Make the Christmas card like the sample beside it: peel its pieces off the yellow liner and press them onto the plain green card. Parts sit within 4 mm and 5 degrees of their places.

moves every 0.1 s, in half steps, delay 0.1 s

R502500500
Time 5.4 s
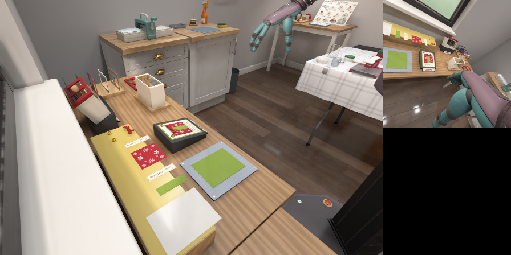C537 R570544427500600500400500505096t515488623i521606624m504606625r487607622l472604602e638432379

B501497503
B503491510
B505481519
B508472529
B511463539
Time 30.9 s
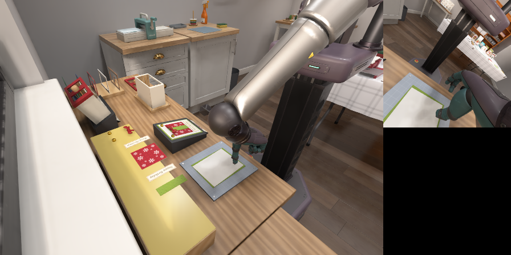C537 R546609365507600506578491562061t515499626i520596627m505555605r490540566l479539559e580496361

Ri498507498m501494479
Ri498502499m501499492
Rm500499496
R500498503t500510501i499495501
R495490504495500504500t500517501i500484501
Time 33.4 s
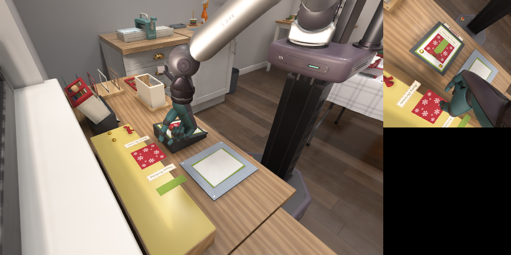C537 R484594364445571456556570544013t515527625i515566625m506544574r490540566l478539560e565479375

R500498503
R500498503
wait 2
R498504501497500505500t500502500
R496510498491500512500t500506499i500496500m500500499r500500499l501500499
R494520492486502518500t500502500i500498500m500500501r500500501l501500500
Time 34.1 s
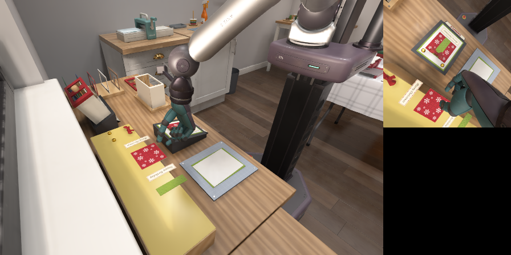C537 R483595363443569455554573542011t515529624i515566625m506544574r490540566l479539560e564479375

R491526489482502522500t500505499i500497499m500500499r500500499
R487528490483502521500t500499500i500500501m500500501r500500501e465494527
R484526490486500518500i500500501
R484520490
R488514491
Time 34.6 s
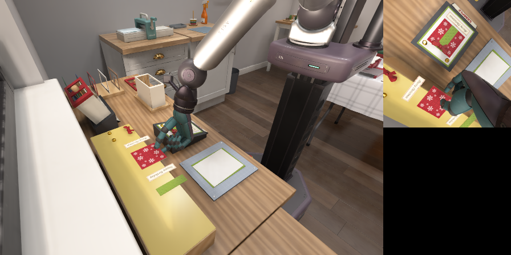C537 R480600360434555449544583534009t515530624i515564626m506543575r490540566l479539560e558479380

R492506493
hold
hold
Rt500504500i500493499
hold
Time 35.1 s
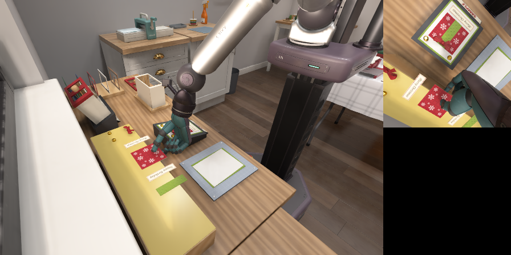C537 R479601359434555449543584534008t515530624i515563626m506544575r490540566l479539560e558480379

Rt500504500
Rt500504500i501496500
Ri500496500
Rt500504500
Rt500504500i500496500
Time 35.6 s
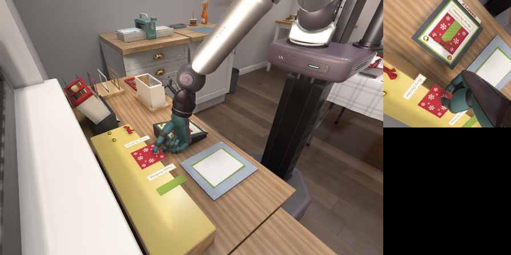C537 R479601359434555449543584534000t515536624i516555625m506544575r490540566l479539560e558480379

Rt500504500i501496500
Rt500504500i500501500
Rt500503499i501496498m500500499r500500499
Rt501508497i501492497m500500497r500500497l500500498
Rt501510496i502487495l500500497
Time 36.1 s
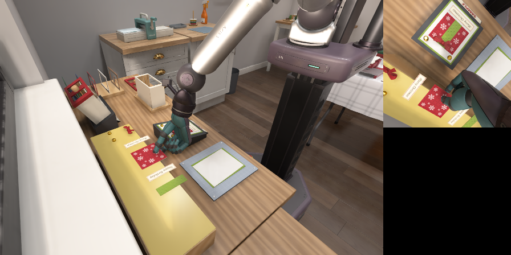C537 R479601359434555449543584534000t515539624i517553625m506544574r490540565l479539559e558480380

Ri502489496m500500497r500500497
Rt501511496m500500497r500500497l501500497
Rm500500497r500500497
Rm500500497r500500497l501501498
Rm500500497r500500497l500500498
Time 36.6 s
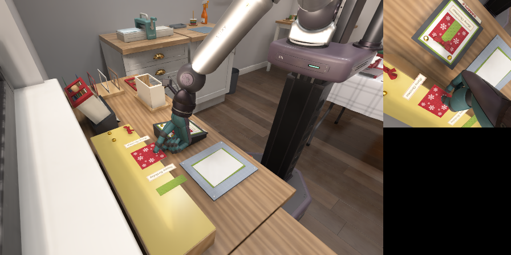C537 R479601359434554449543584533000t515539624i517552625m506544569r490540561l479539555e558480380

hold
Rt501510497m500500497r500501497l500500498
R500494503
R500488503m500500497l500501498
R500474503502500499500
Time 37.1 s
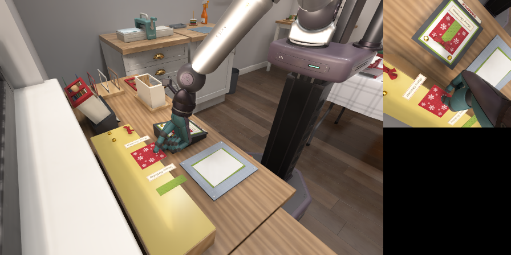C537 R478600359434554449543584533000t515539624i517552625m506544565r491541557l479540552e558480380

R501464502503500495500m500501498r499501499l500501499
R502450503510500487500
R510444503515500480500
R527446502518500478500r500502499l500501499
R550454496517500479500
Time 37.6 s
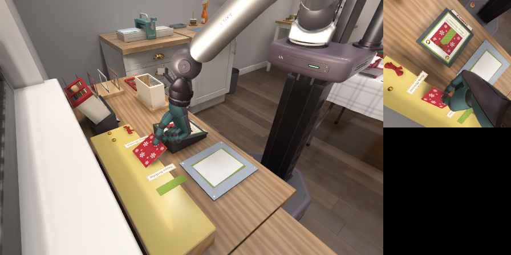C537 R480591359440564453551577540000t515540624i517551625m506545563r490542556l478541551e565477376

R579470487512500486500
R602486478
R619498470
R623504469t502510496i501492497
R618514478
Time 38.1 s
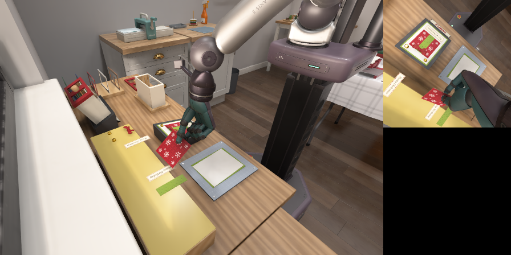C537 R502588354444570456555571543000t515540624i517551625m506545563r490543556l478542550e581471372

R606528493
R588546512500502497500
R574558526
R561562536
R550556537500500500500
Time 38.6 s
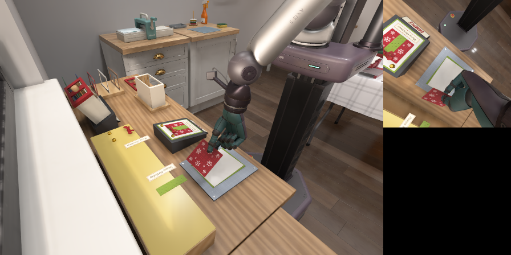C537 R521597356444571457556571543000t515540624i517551625m506545563r490543556l478542550e587470371

R538540532
R523526523e479500506
R513512513
hold
hold
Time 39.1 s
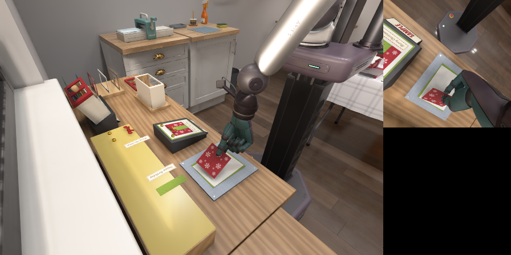C537 R526603360444571457556571543000t515540624i517551625m506545563r490543556l478542550e584470372

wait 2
R501502502
R506504501500504500500
R510510503
R512514506500504500500
R516520510502502499500
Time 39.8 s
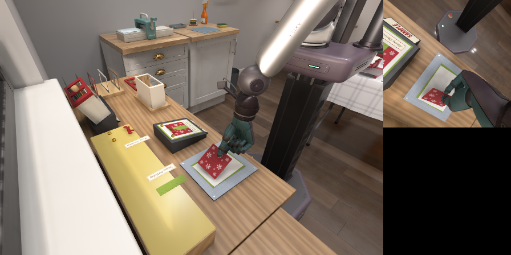C537 R527604360443571458557571542000t515540624i517551625m506545563r490543556l478542550e584471371

R514524512502502496500
R513524510505502491500t503511496i501493497
R509522508509500485500
R505518506510500487500
R505514506509500488500
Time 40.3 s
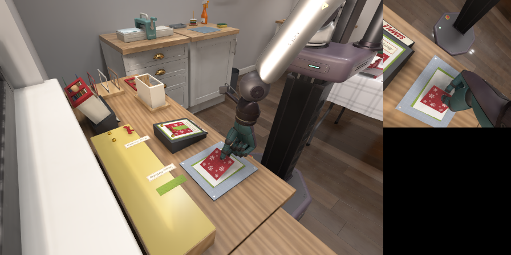C537 R530610362447576461561565544000t516540623i517552625m506545563r490543556l478542550e584476368

R501506502509500488500
R497500502509500485500t502507498i501493498
R494496499510500484500t500502499i500497499
R492496499512500483500t500499500i500500499
R492496496513500484500t500497500i500501499
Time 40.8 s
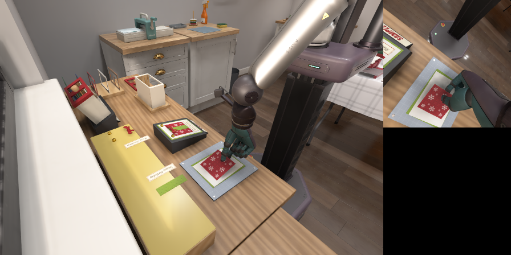C537 R530611362455583467567556548000t516539624i517555626m506545563r490543556l478542550e585480366

R490496497513500484500t500495500i500503499
R492498496512500483500t500481501i499517500m500499505r500498504l500499503
R490496497510500484500t500469500i499529499m500499504r500499503
R492496499510500484500t500478500i499530498m500499508r500498507l501498506
R492498499510500484500t499490500i499522497m500500506r500500504l500499503
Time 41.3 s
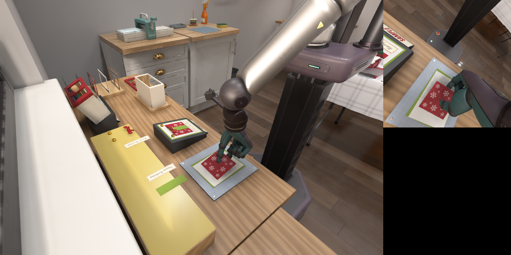C537 R528611361465590475573543553028t516516624i516575625m506544567r490542559l478541553e583485364

R493500498512500483500t499500500i499516498m500500506r500500504l501498503
R493502498512500483500t500502500r500500502l501499503
R493502498510500484500i499506501m500500502r500500502
R492502499510500484500i500501501r500500502
R490502497510500484500i500497502r500499501l500500501
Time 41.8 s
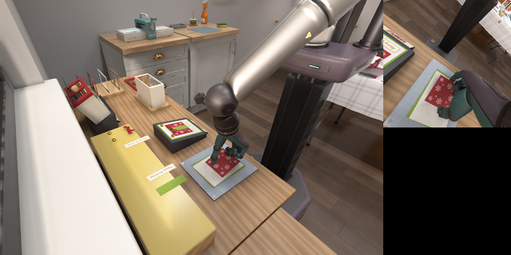C537 R527611360477596483578528556040t515513624i514592623m506544574r490541564l479539558e579491363

R490504497512500486500i500495502r500499501
R492504496512500486500i500493502r500499501
R492502496510500484500i500493501
R490502497510500484500i501493500
R490504497510500484500i501495500
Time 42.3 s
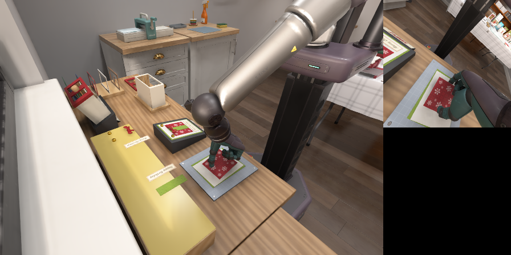C537 R526611360488599492580514558035t515513624i515584626m506544574r490540566l479539559e573498363

Ri501496500
Ri500497500
hold
hold
Ri499500500
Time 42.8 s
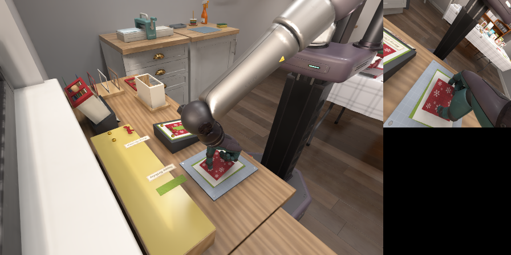C537 R525612359494600496581507558032t515513624i515578625m506544574r490540566l479539559e570501364

hold
Ri500501500
R500498503502500499500i500501500
R498500501505500493500i500502500
R497502500510500487500
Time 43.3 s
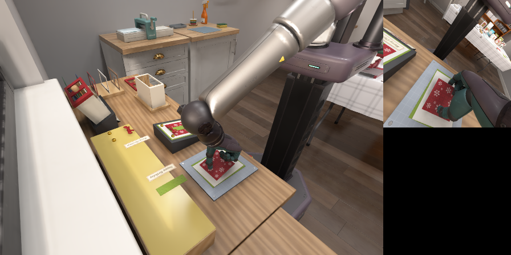C537 R525612359495600497581506559033t515513624i515580625m506544574r490540566l479539559e570502364

R497506500514500482500
R497506500512500480500
R500506503509500485500
R505508506t500493500i500506500
R506512508t500491501i501508500
